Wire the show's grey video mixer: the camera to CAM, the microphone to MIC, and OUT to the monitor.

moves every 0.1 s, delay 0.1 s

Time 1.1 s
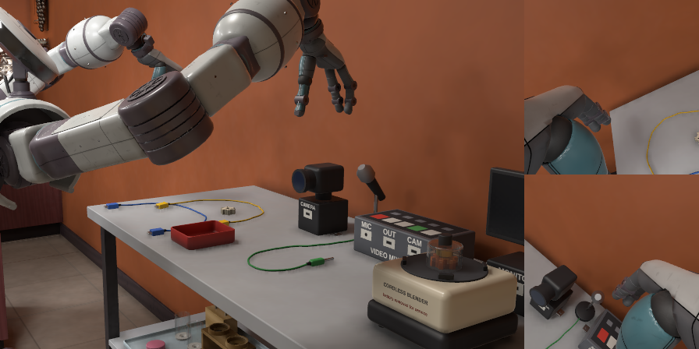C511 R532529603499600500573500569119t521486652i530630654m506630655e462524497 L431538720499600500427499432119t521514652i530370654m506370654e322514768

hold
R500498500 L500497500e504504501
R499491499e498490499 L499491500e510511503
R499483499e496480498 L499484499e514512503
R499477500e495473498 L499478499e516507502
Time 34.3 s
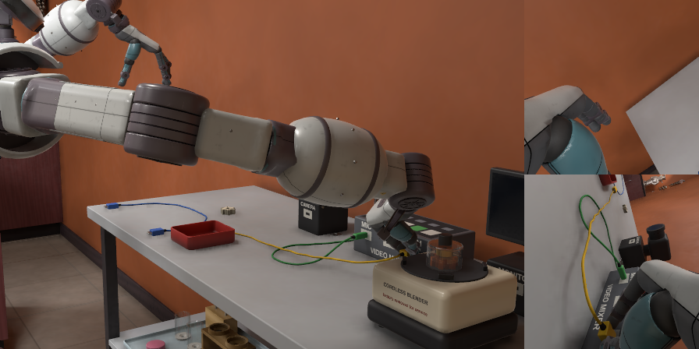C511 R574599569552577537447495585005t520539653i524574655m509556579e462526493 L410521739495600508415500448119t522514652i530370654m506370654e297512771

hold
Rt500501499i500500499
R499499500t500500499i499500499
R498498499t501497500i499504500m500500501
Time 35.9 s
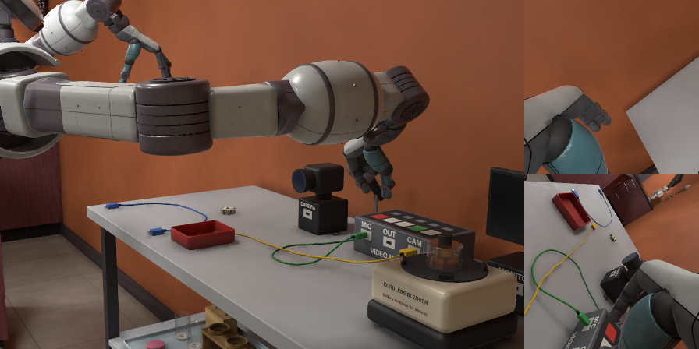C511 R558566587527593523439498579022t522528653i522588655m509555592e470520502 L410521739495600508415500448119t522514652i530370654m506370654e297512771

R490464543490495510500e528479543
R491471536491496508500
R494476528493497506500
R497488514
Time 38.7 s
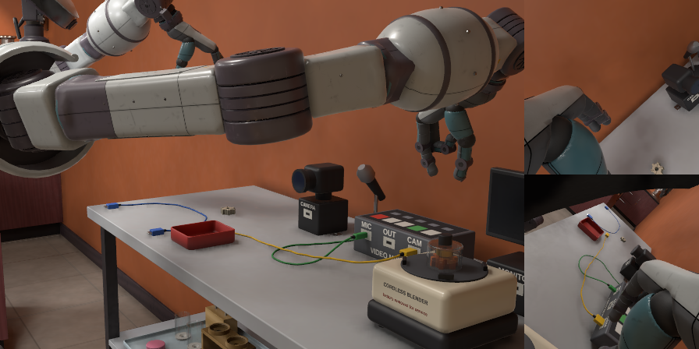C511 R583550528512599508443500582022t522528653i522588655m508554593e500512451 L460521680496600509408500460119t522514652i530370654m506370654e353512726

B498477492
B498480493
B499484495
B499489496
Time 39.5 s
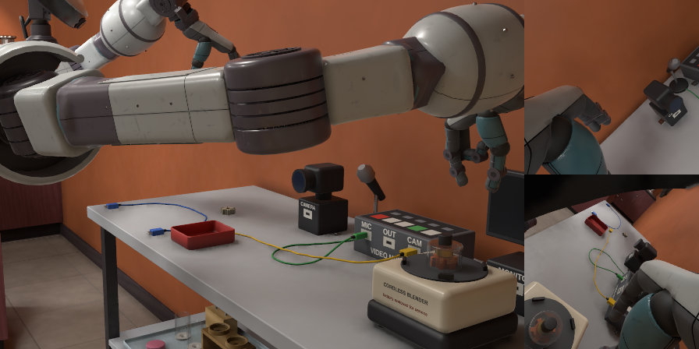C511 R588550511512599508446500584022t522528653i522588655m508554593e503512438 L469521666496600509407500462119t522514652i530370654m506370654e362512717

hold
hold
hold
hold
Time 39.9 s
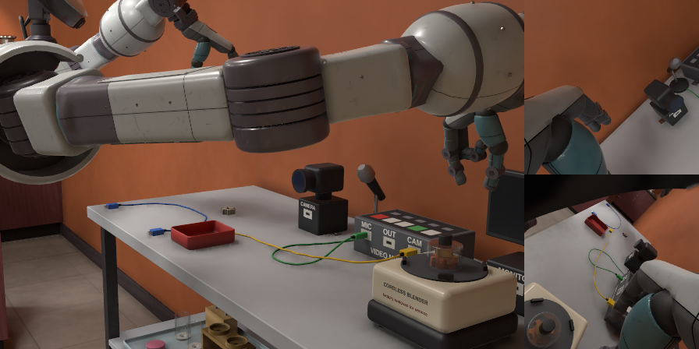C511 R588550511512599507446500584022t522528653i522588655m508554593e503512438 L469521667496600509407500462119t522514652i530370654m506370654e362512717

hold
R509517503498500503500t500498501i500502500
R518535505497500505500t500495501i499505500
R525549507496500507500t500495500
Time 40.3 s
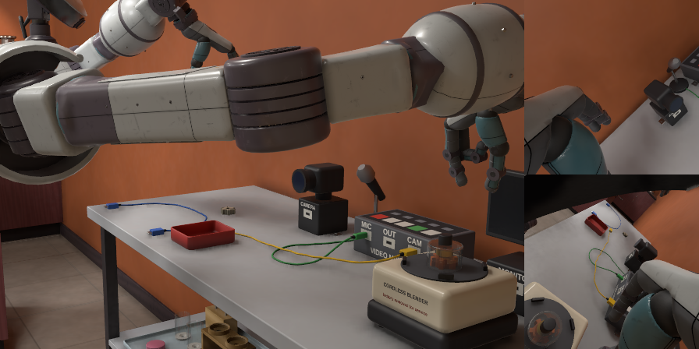C511 R590555512510599506446500584024t521527653i523589655m508554593e507513443 L468521667497600509407500462119t522514652i530370654m506370654e362512717

R525553506496500507500e523508536
R515554503496500505500e517510527
R505550500497500502500e508513513
R500543499e503514504
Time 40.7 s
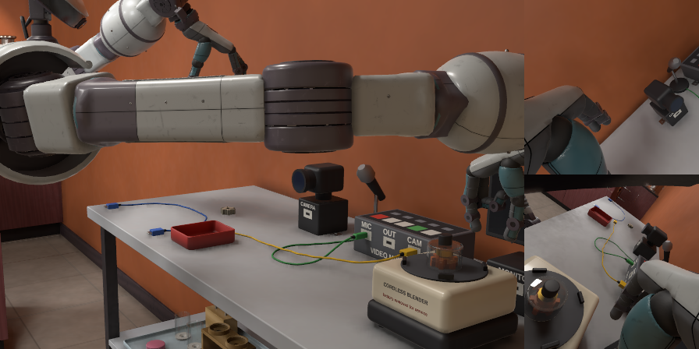C511 R598578514500600500446500584030t521523653i522593655m508554593e514518455 L469522667496600509407500462119t522514652i530370654m506370654e362512717

R499533499e502510501
R499525500
R501515501
R500508500
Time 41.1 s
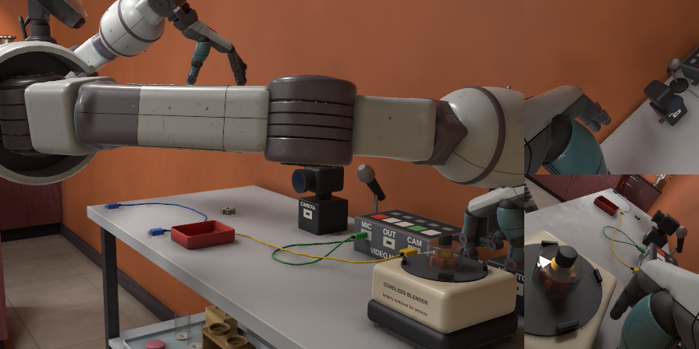C511 R598591513500600500446500584030t521523653i522593655m508554593e514522456 L469521667496600509407500462119t522514652i530370654m506370654e362513717

hold
hold
hold
R495500498
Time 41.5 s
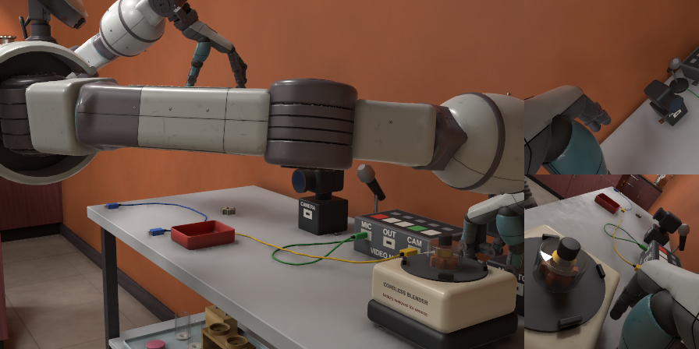C511 R598592513500600500446500584030t521523653i522593655m508554593e514522456 L469521667496600509407500462119t521514652i530370654m506370654e362513717

R490500496
R487500493500501501500
R484500493
R479500490
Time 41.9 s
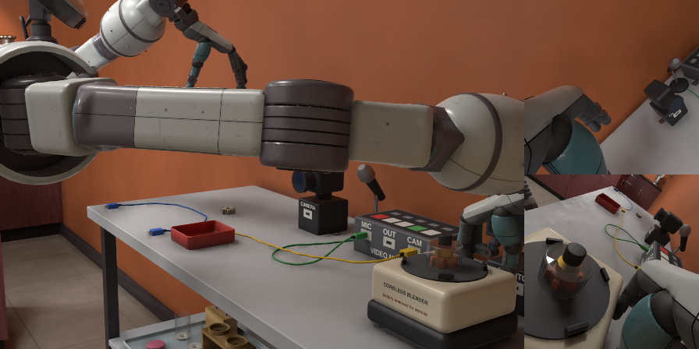C511 R595593513500600500447500585030t519523653i521593655m508554593e512522451 L469522667496600509407500462119t522514652i530370654m506370654e362513717

R475500487i500501499
R474501486t506500501
R475504485t509500501
R478508485501497498500t513500502
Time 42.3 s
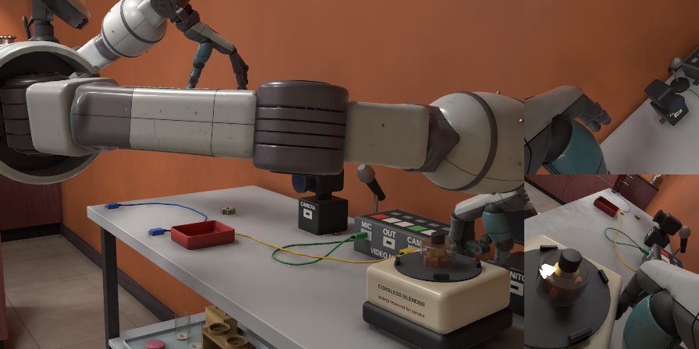C511 R590590512498600499448500585030t512523652i522592654m508554593e508522445 L469522668496600509407500462119t521514652i530370654m506370654e362513717

R480511485t515500501
Rt518499502
R485511486t520499502
Rt518500501i500500501
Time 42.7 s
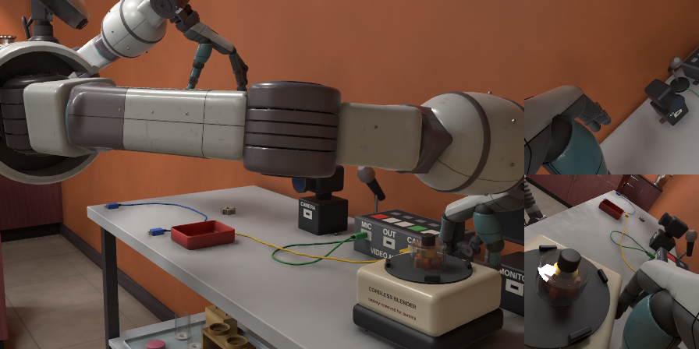C511 R586592509498600498447500585030t516523653i521594654m508554593e506523442 L470522667496600509407500462119t522514652i530370654m506370654e363513717

Rt514501500
Rt514501500
hold
hold
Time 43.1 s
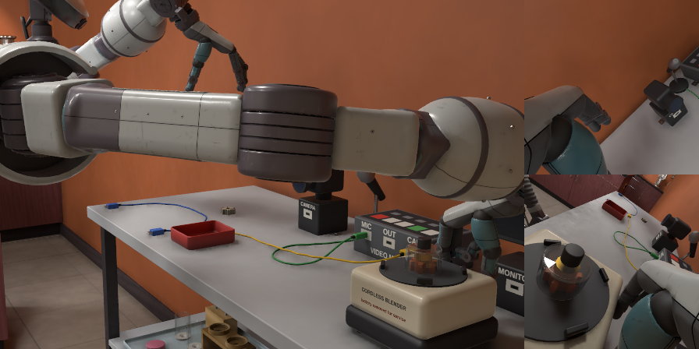C511 R586593508499600499446500584032t523521654i521593655m508554593e506523441 L470522667496600509407500462119t521514652i530370654m506370654e363513717

Rt510503500 Li499500500m500510500
Rt510504499 Li496500500m500536493
Rt509504499 Li493500499m501563468
Li493500499m502557448
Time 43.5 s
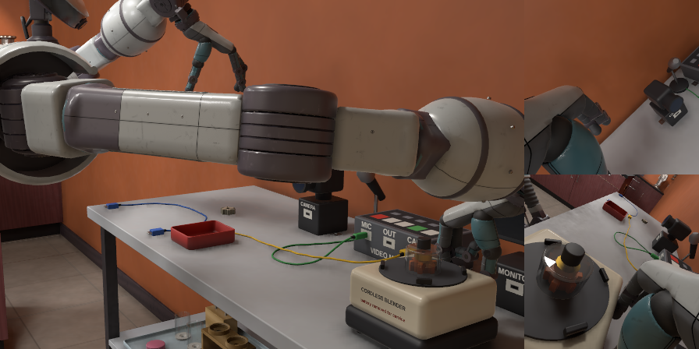C511 R586593508499600500445500584032t524521653i521593655m508554593e505523441 L469522667496600509407500462109t522514652i527371653m506398650e362513717

Rt508504500 Lm503533451
Rt507504500i500499499
R495499498 Lm501503489
hold
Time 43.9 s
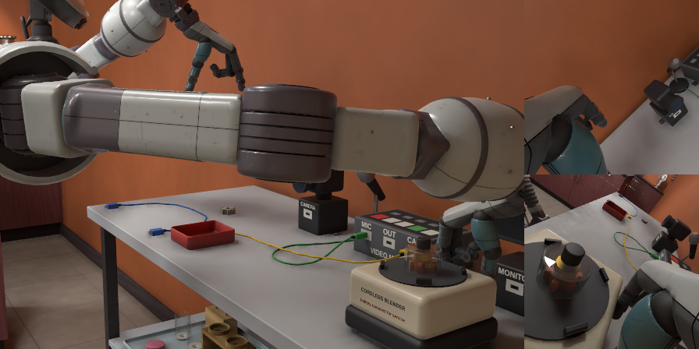C511 R585593508499600500445500584031t524522653i522592654m508554593e505523441 L469522667496600509407500462085t522514652i521371653m509445595e362513717

Rt506504500 L498501499t500499500i500508502
R498499500t501505500i501497500m500500499 L499517497504497501500t500495501i500512502
R502498502t499511499i501490499m500500496 L500538494508495502500t500493501i500513501
R505494504t499517497i502484497e503495504 L501554491511493504500t500491501i500511500e518512498
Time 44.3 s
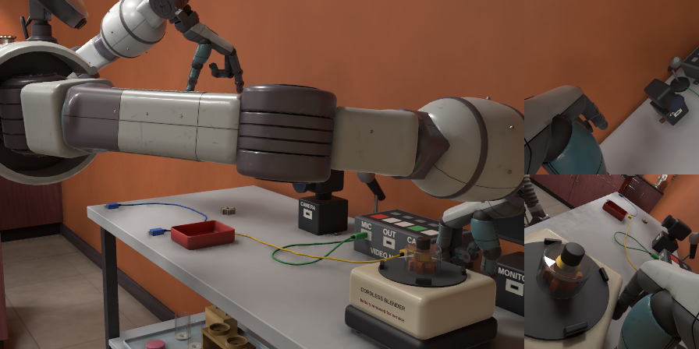C511 R585593508499600500446500584028t523524653i522590654m508554592e506523442 L469527666495599513409500460076t522510653i521381655m509446593e365515717

R507488504t499510498i501492499m500500496 L503562491513491505500t500490500i500510500e526511496
R506475503t499493501i499508502m500500503 L504565490514491506500t500489500i500510500e529496494
R504464502t499486502i498514502m500500503 L504566489514492506500t500489500i500510500e531481492
R501457502500503499500 L503565489514492506500t500490500i500510500e538470488
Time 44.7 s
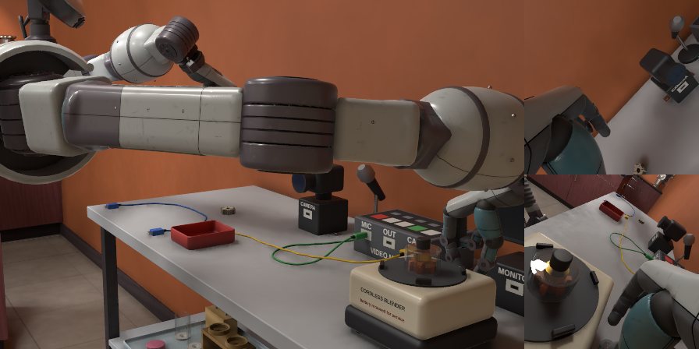C511 R588585509500600500446500584019t522531652i523586654m509554591e507520443 L470554663485594530414502449056t522497653i521395654m509446593e376514714

R498457503501508499500m500500502 L502565490513491507500t500490500i500510500
R491462514502516498500 L503563491512492507500t500489500i501511500
R483471527502523497500e489499485 L504565492511492508500t500489500i501510500e559479472
R477476537502527496500e476499471 L503555494511493508500t499489500i500505500e566435456
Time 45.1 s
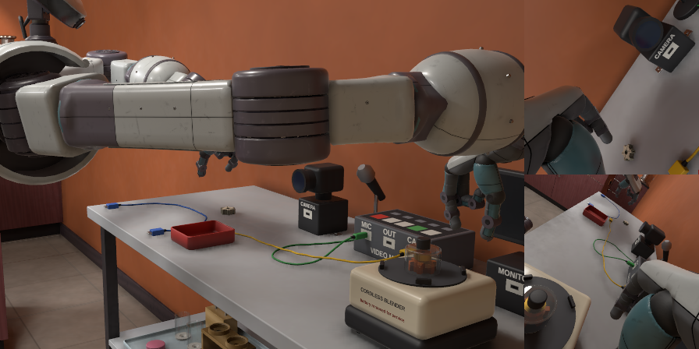C511 R586567514503600501462500592030t521523653i522593654m509554593e501517436 L470582659471585544421504439036t522484653i522408655m509446593e398510706

R474481538502528495500e476499473 L502541497510493507500t500490500i500503500e557452459
R473486538502527495500 L501524497506496504500t500501500i500502500e532488477
R474489543502527495500 Lt500496499i501509499m500500498
R474488546501527494500 L499502502499500500500t500499500i500501500m499500500
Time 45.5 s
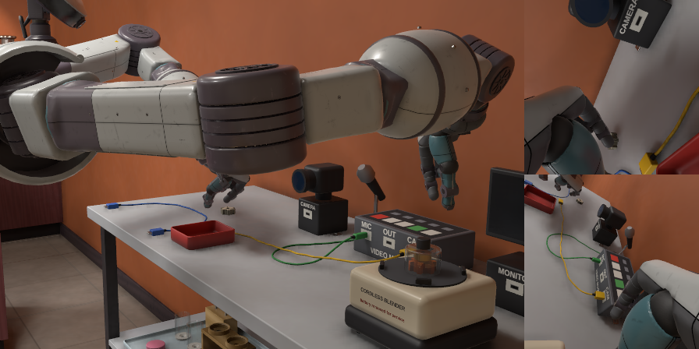C511 R575560530509600499502501600030t521523653i522593654m509554593e494518427 L471596658460576552425506434026t522476653i522413655m509446592e415498695

R473488545500527494500e498494499 Lt500496500m500500501
R474490542500527495500e505490506 L500500499i499500500m500500501
R476491539500526496500e511488513 Lt500491498i501508498m500500497
R480494534499522497500 Lt500498500i500498500m500500501
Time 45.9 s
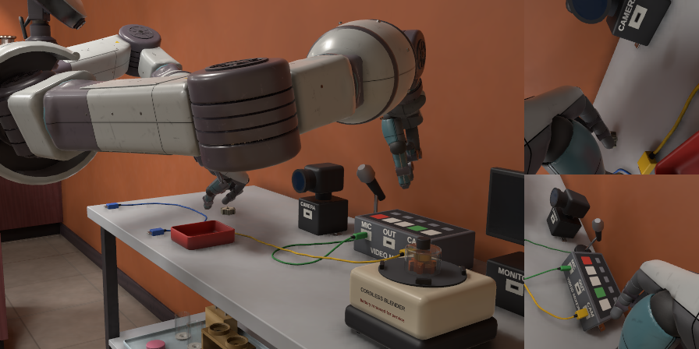C511 R564555549515599492542501591030t521523653i522593654m509554593e496514430 L470596658460576551425505434021t522472653i523416654m509446592e414498695

R485494528499517497500 Lm500500501
R491496517499509498500
R496499506500503499500
hold
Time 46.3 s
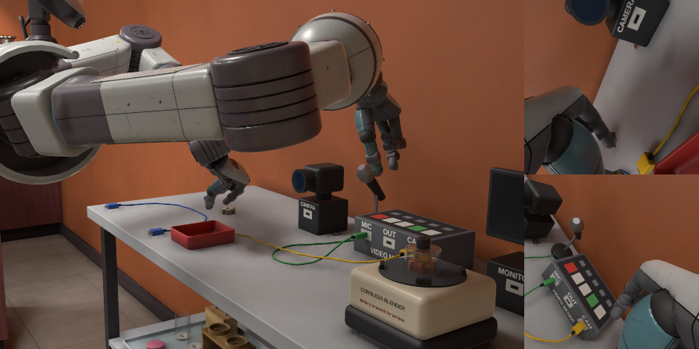C511 R559553559517598487560500580030t521523653i522593654m509554593e500511435 L470597659460577551425505434020t521470653i523413654m509446593e414498695

hold
L500500500
hold
hold
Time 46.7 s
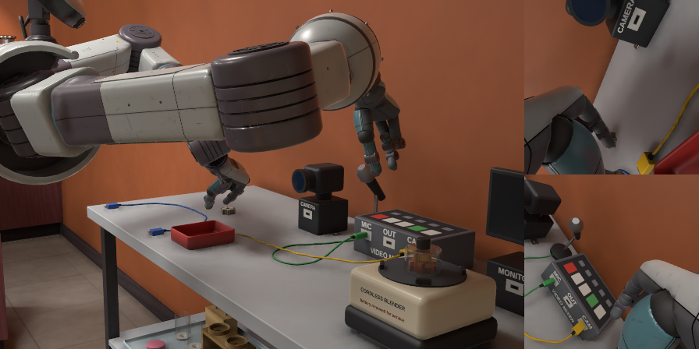C511 R559553558517598488560500580030t521523653i522593654m509554593e500511435 L470596658460576551425505434020t521470653i523413654m509446593e414498695

R500500501 L500501501
hold
hold
hold
L498511502500499500500
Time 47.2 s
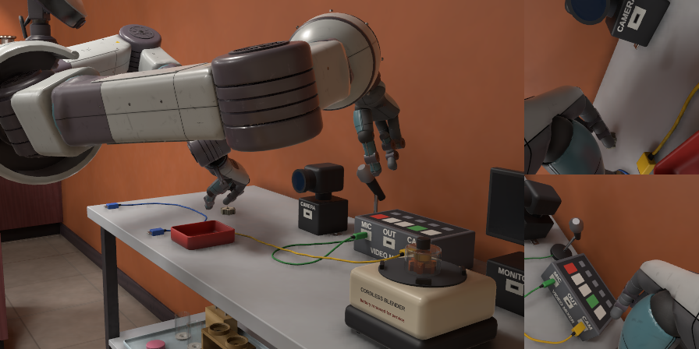C511 R559553558517598488560500580030t521523653i522593654m509554593e500511435 L470597659460576551425505434020t521470653i523413654m509446593e414498695

L497523504
R501500500 L497528504
L499525503
L499520502e505510498
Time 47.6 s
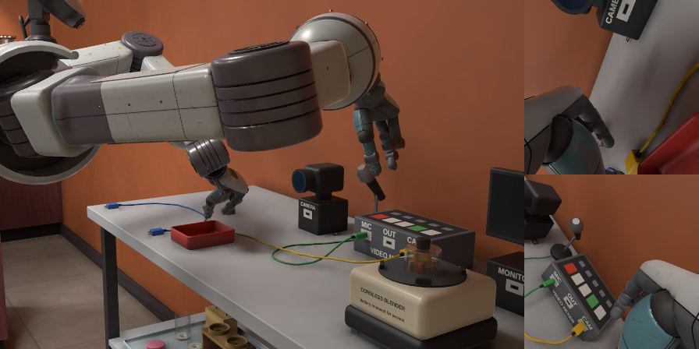C511 R559553558517598488560500580030t521523653i522593654m509554593e500511435 L469606660460576550426505433020t521470653i523413654m509446593e416506696

L499514501
L499507500
hold
hold
